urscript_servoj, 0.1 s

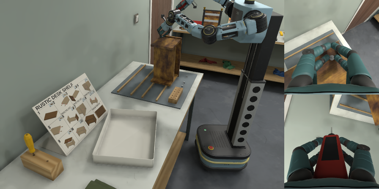R joints 100 107 -76 128 80 -67 -62, 457 -437 515, 74 -6 -67, 8 100 0, 35, tips 19 -27 129, 19 24 129, -19 25 130, -19 -24 130. L joints 69 -3 -56 61 56 -68 89, 610 -141 379, 35 -53 -77, -80 -60 5, 0, tips 19 5 131, 19 -8 130, -19 -13 130, -19 14 131. Torso joints 869. Base. Camera 711 1585 869, 2 -86 -52, -100 -3 1
servoj([1.7394, 1.8588, -1.3283, 2.2305, 1.3976, -1.1698, -1.0740]) # right
rq_move(176) # right
set_thumb([0.019, -0.027, 0.129]) # right
set_index([0.019, 0.024, 0.129]) # right
set_middle([-0.019, 0.025, 0.130]) # right
set_ring([-0.019, -0.024, 0.130]) # right
servoj([1.2025, -0.0566, -0.9712, 1.0681, 0.9774, -1.1832, 1.5592]) # left
rq_move(255) # left
set_thumb([0.019, 0.005, 0.131]) # left
set_index([0.019, -0.008, 0.130]) # left
set_middle([-0.019, -0.013, 0.130]) # left
set_ring([-0.019, 0.014, 0.131]) # left
set_torso([0.869])
set_base([0.000, 0.000, 0.0000])

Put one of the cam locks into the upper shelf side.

servoj([1.7404, 1.8585, -1.3260, 2.2313, 1.3992, -1.1732, -1.0735]) # right
rq_move(210) # right
set_thumb([0.019, 0.004, 0.115]) # right
set_index([0.020, -0.021, 0.099]) # right
set_middle([-0.018, -0.019, 0.104]) # right
set_ring([-0.018, 0.020, 0.102]) # right
servoj([1.1961, -0.0520, -0.9725, 1.0751, 0.9755, -1.1815, 1.5603]) # left
set_thumb([0.019, 0.003, 0.130]) # left
set_index([0.019, -0.005, 0.129]) # left
set_middle([-0.019, -0.009, 0.129]) # left
set_ring([-0.019, 0.010, 0.129]) # left
